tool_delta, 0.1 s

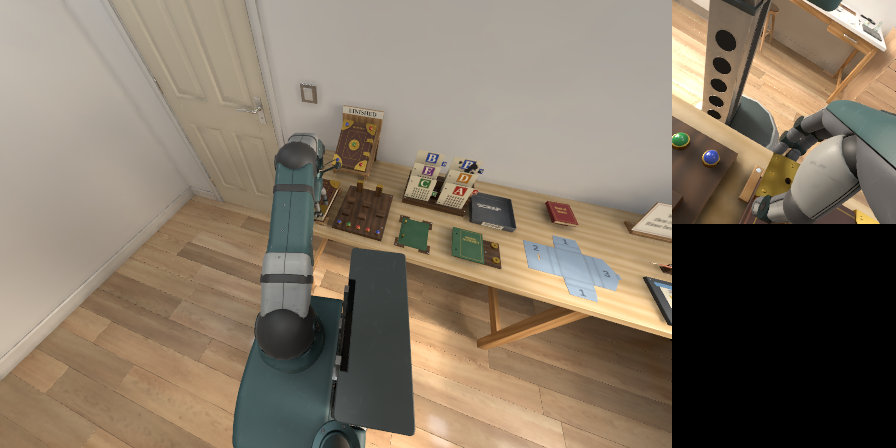R -54 696 626, 26 97 1, -37 11 -92, 46, tips 15 15 125, 24 76 125, 6 77 125. Base. Head -82 52. Camera 774, 0 79 62, 100 0 0

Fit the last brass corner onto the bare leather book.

R498501508500500500485t500512499i500495500m500494499 B500500500 E501500
